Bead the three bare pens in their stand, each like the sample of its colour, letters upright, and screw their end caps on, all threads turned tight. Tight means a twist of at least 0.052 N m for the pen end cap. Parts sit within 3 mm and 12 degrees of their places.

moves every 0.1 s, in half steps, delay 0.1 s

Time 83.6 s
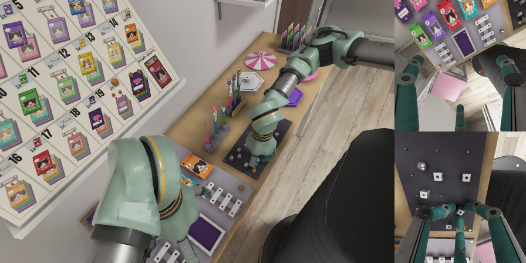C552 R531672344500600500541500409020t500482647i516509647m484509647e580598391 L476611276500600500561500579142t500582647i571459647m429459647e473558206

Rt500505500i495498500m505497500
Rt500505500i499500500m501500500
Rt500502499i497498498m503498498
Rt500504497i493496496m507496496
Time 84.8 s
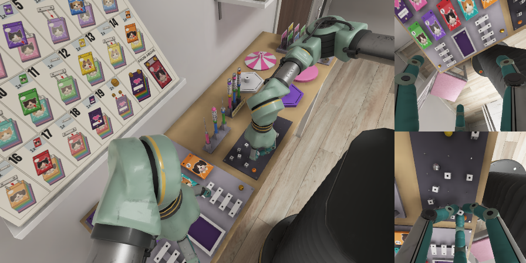C552 R529661346500600500547500412010t500488646i512506646m488506646e580590393 L476611276500600500561500579142t500582647i571459647m429459647e473558206

R455386569500474500500
R451390577500474500500
R446396583500476500500
R443402589500476500500
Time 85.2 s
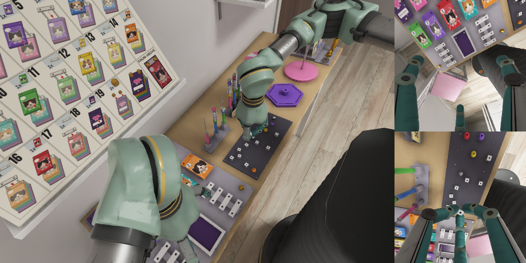C552 R524646355500600500557500418010t500488646i512506646m488506646e581576395 L476611276500600500561500579142t500582647i571459647m429459647e473558206

R439410593500474500500
R438420595500474500500
R438432595502474501500
R443448586502474501500
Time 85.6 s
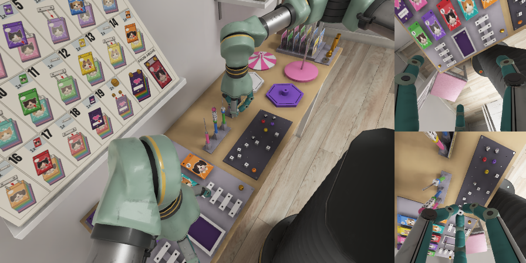C552 R513630371501600500569499427010t500488646i512506646m488506646e580565393 L476611276500600500561500579142t500582647i571459647m429459647e473558206

R454464574502474501500
R468480552502478501500i492498496m507498497
hold
hold
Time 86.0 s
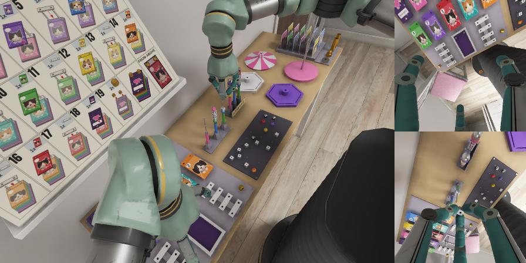C552 R505623383501600500578500437010t500488646i512507646m488506646e575561390 L476612276500600500561500579142t500582647i571459647m429459647e473558206

hold
hold
hold
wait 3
R504500501
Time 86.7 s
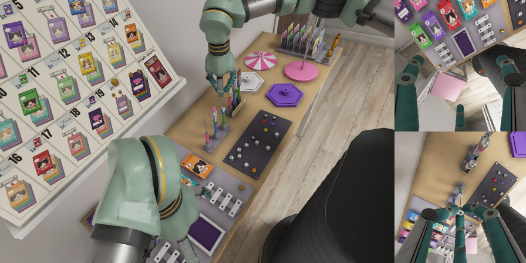C552 R504623385500600501580500440010t500488646i512507646m488506646e575560389 L476611276500600500561500579142t500582647i571459647m429459647e473558206

hold
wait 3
R503508500498504499500
R503520500498510499500
R501526498i493497497m508499497
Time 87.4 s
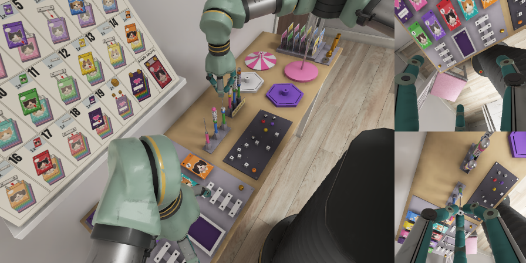C552 R504623385500600501579500439010t500488646i512507646m488506646e575561389 L476611276500600500561500579142t500582647i571459647m429459647e473558206

R503528500
R503538500
R503552500
R503562500
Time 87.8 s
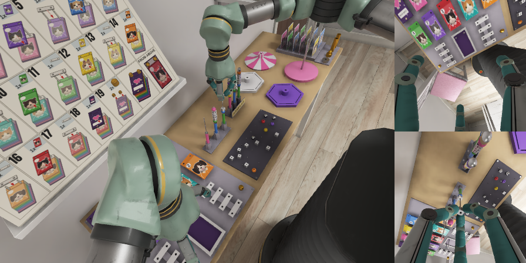C552 R504628385501600500577499436010t500488646i512507646m489507646e574564389 L476612276500600500561500579142t500582647i571459647m429459647e473558206

R503564500
R503552500
R503536500
R503518500
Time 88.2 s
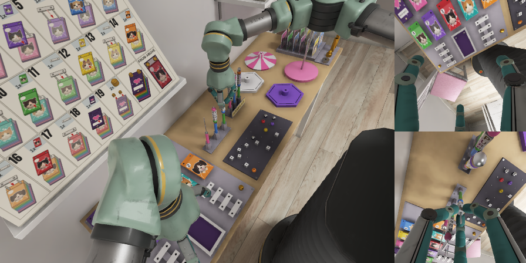C552 R504638385501600500577499436010t500488646i512507646m489507646e574570390 L476611276500600500561500579142t500582647i571459647m429459647e473558206

hold
Rt500503499i492498496m508497496
hold
hold
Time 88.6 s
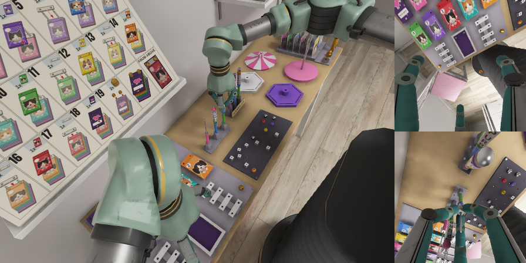C552 R504641385501600500577499436010t500488646i512507646m489507646e574571390 L476611276500600500561500579142t500582647i571459647m429459647e473558206

Rt500501499i496499498m504499498
Rt500500499i500499500m500501500
Rt500498500i501500500m499501500
Rt500497500i502501500m498501500
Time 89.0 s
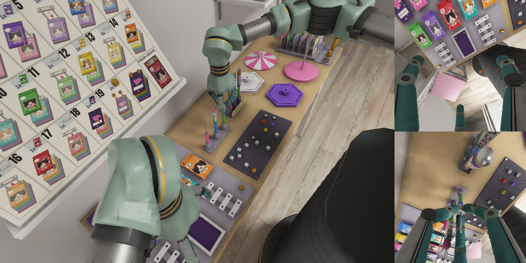C552 R504641385501600500577499436011t500488646i513507646m488507646e574571390 L476611276500600500561500579142t500582647i571459647m429459647e473558206

Rt500496500i503502500m497502500
hold
Rt500498500i501501500m498501500
Rt500498501
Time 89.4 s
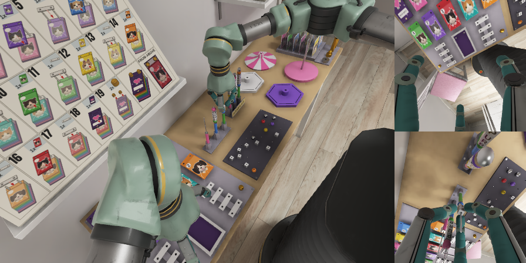C552 R504641385501600500577499436019t500484646i516509647m485509646e574571390 L476611276500600500561500579142t500582647i571459647m429459647e473558206

R503486500m499500500
R504468498
R504442498500504503500t500499500
R506420500500508500500
R510414495500518500500
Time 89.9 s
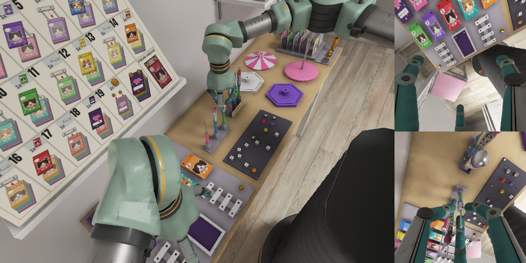C552 R504637385500600500577500436020t500482647i516509647m484509647e574569390 L476612276500600500561500579142t500582647i571459647m429459647e473558206

R518426489500530500500
R530448478500542500500
R544470472500548500500
R553492464500550500500
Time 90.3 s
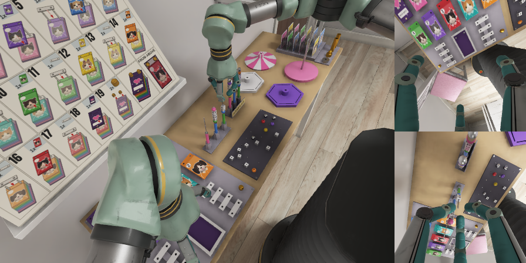C552 R505627384500600500570500428021t500481646i516509647m484509647e576562391 L476611276500600500561500579142t500582647i571459647m429459647e473558206

R560510459500550500500
R561528458500550500500
R560540459500550500500
R558550461500550500500
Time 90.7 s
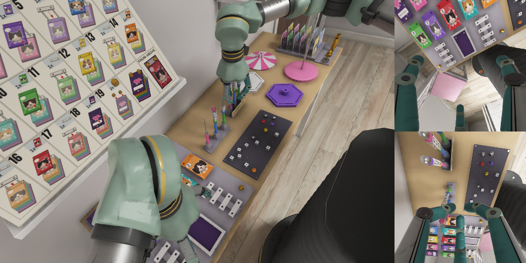C552 R514626378500600500546500411021t500481646i516509647m484509647e582563394 L476611276500600500561500579142t500582647i571459647m429459647e473558206

R554554463500550500500
R551558463499550502500
R549562466499550502500e522562514
R546564469500550500500e520568510
